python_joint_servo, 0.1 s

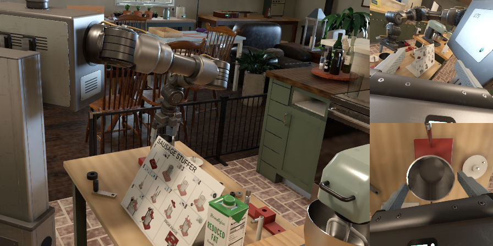R joints 69 40 -92 94 -63 -16 -103, 519 -247 175, 11 17 -98, 88 -48 2, 110. L joints 22 49 -6 131 -60 41 -103, 339 163 511, -20 -98 -7, -97 19 18, 110. Torso joints 927. Base. Camera -973 -786 852, 89 27 -36, 31 -95 7
right.servo_j([1.200, 0.698, -1.613, 1.649, -1.095, -0.281, -1.792])
right.gripper.move(0.110)
left.servo_j([0.389, 0.850, -0.101, 2.292, -1.045, 0.715, -1.801])
left.gripper.move(0.110)
torso.move(0.927)
base.move(0.000, 0.000, 0.000)

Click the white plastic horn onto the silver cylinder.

right.servo_j([1.268, 0.682, -1.622, 1.675, -1.171, -0.369, -1.727])
left.servo_j([0.391, 0.850, -0.103, 2.288, -1.047, 0.717, -1.803])
